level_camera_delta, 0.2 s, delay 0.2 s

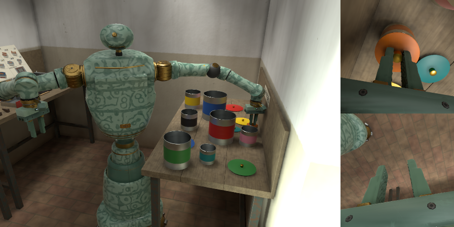R -545 472 887, 1 100 -1, -41 0 -91, 33. L 526 642 1358, 2 100 0, -100 2 0, 13. Base. Camera 1537, 0 39 92, 100 -1 0

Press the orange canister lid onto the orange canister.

R505498500500500501500 L498479496500500500487 B500500500
